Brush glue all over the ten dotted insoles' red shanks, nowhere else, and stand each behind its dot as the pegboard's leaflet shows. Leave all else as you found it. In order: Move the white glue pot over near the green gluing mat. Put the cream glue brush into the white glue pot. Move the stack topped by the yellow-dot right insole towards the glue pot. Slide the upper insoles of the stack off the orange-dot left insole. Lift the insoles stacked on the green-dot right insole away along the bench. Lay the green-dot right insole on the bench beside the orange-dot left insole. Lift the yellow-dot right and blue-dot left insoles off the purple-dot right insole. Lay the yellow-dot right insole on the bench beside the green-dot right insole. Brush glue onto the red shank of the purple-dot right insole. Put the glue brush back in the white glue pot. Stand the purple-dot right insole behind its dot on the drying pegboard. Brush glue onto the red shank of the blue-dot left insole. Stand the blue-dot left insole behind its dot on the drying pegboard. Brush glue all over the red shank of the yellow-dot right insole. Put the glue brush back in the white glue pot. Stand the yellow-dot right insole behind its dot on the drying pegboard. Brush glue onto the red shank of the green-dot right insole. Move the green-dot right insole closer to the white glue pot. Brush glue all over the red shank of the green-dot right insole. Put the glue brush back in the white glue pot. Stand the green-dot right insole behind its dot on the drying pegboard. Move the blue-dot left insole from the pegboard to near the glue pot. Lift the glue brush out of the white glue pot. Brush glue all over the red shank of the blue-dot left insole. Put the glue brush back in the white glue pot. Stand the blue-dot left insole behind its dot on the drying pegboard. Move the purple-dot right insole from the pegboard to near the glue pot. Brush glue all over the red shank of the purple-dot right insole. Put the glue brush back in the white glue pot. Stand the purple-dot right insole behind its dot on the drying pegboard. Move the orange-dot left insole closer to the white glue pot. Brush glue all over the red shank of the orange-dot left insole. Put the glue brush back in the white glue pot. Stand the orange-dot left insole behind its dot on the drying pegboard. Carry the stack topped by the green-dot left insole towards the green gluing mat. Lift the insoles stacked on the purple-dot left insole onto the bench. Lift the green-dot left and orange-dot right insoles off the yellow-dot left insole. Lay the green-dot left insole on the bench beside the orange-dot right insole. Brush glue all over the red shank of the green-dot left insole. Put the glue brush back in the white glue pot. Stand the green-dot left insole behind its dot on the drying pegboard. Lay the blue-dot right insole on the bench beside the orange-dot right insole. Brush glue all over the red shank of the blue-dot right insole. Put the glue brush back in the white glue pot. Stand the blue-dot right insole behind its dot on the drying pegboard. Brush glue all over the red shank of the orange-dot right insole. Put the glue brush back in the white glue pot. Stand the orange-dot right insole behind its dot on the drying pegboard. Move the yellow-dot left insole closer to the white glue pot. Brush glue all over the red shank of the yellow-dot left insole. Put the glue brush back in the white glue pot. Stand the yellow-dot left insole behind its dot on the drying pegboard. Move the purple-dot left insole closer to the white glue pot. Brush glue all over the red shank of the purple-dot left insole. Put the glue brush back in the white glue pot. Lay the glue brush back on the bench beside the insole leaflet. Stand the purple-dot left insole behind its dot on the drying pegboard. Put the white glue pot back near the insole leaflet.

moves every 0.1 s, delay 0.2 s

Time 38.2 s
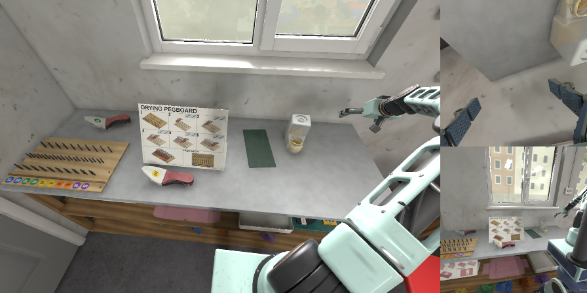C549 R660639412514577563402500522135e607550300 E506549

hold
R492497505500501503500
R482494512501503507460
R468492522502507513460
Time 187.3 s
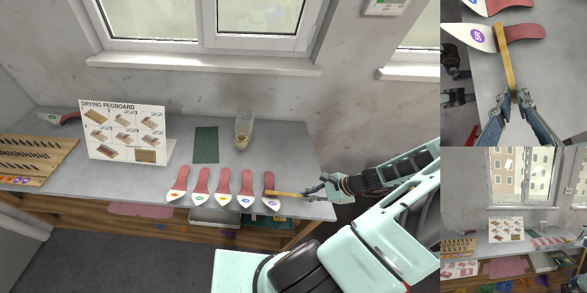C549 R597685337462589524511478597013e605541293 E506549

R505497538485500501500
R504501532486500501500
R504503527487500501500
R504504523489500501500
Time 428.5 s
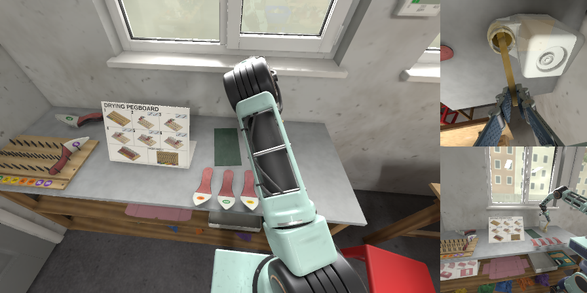C549 R574649412555583503495500600013e522554332 E506549

R506506500500500506500
hold
R501501500500500501500
hold
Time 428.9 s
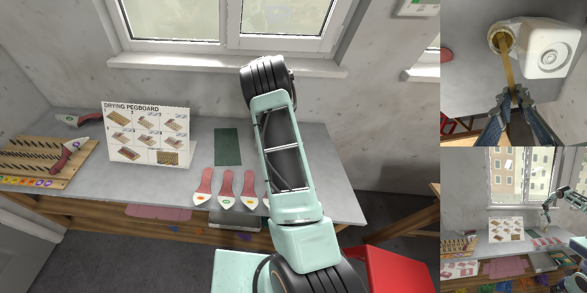C549 R578653412545589502494500600013e529553333 E506549

R500500500
hold
hold
hold
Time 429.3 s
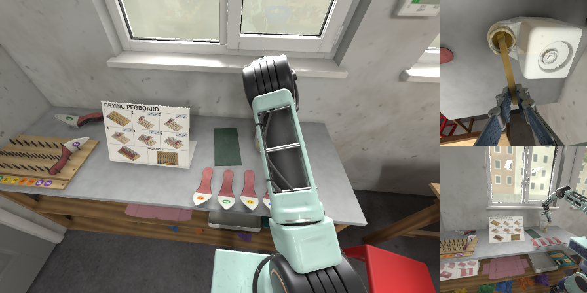C549 R578653412544590502494500600013e529553333 E506549

hold
hold
hold
hold
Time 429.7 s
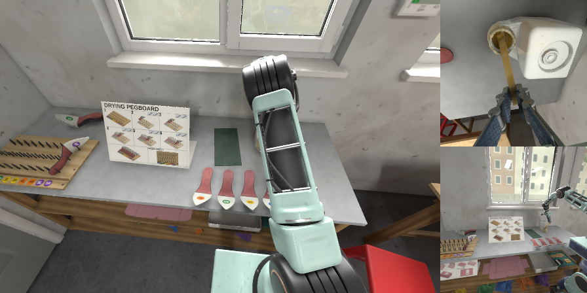C549 R578653412544590502494500600013e529553333 E506549

R500500500500500500515
hold
hold
hold
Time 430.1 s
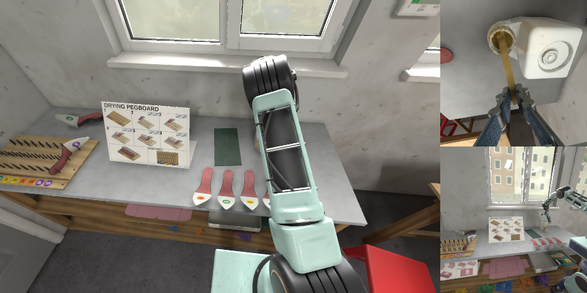C549 R578653412544590502494500600014e529553333 E506549

hold
hold
hold
hold
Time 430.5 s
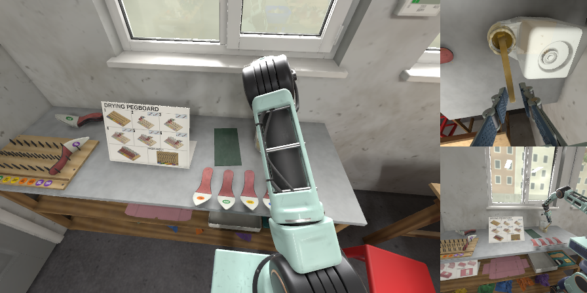C549 R578653412544590502494500600028e529553333 E506549

hold
R497494500
R494487499500500501500
R492482489502498505500
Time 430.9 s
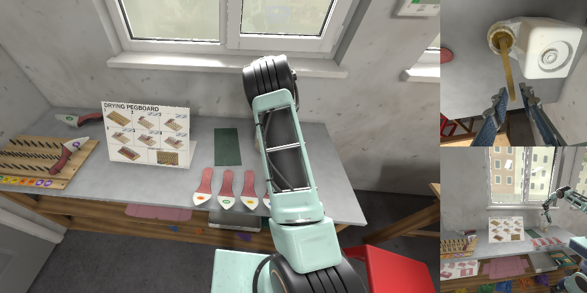C549 R578653412544590502494500600028e529553333 E506549

R492483476504496511500
R495491460507494518500
R499502449509492523500
R500508446510491524500
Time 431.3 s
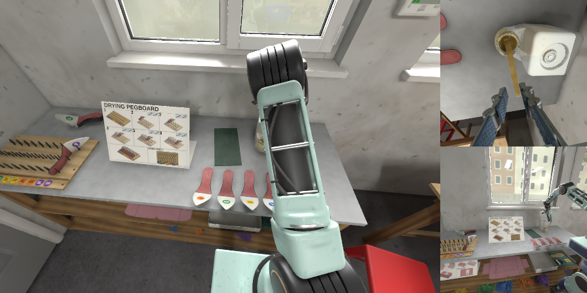C549 R575648409539592505492498600028e531542326 E506549

R500510447510491524500e554468458
R500511449510491523500e550481464
R501513453509492522500e549491471
R502514453509492522500e548500478
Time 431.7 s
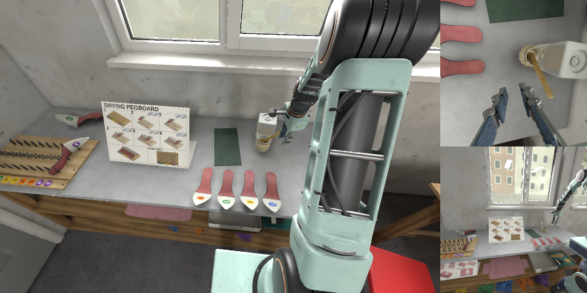C549 R575649384501597523483478596028e552522307 E506549

R502515453510492522500e552507481
R501517453511492521500
R501518452511492522500
R501521449512492524500
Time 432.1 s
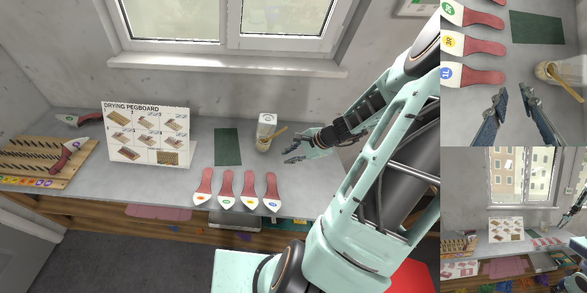C549 R575655363468588534483459590028e573520296 E506549

R502524445513492524500
R502525445513492524500
R501526447512492523500
R501528450512493521500
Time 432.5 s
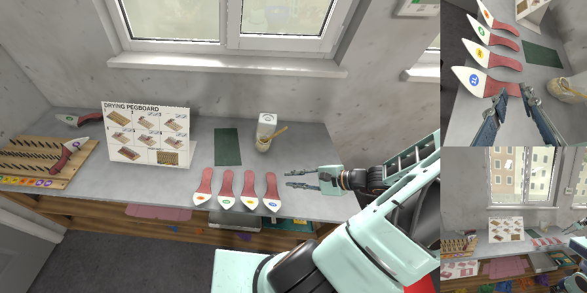C549 R576663341437565543490439578028e601535289 E506549

R500524459509494517500
R500517472506496511500
R500510485503498506500
hold
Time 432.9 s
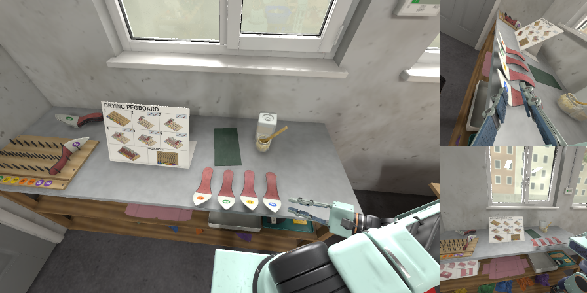C549 R576674320416533544505425566028e624564280 E506549

hold
hold
hold
R496504502500500500497
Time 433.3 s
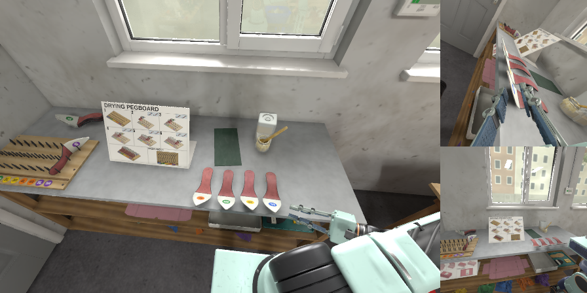C549 R577677316414527544508423564028e627570278 E506549

R491508504
R487511507
R485512509
R483510509
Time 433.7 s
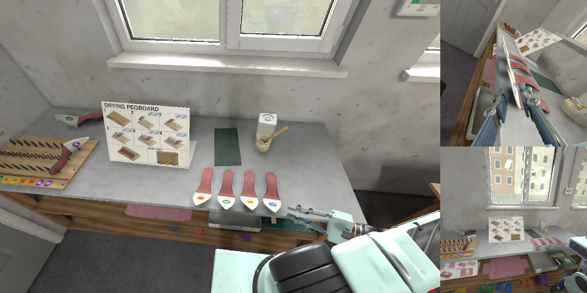C549 R575678317414527543508423564025e627572279 E506549

R483507509
R485505508
R489504506
R494502503
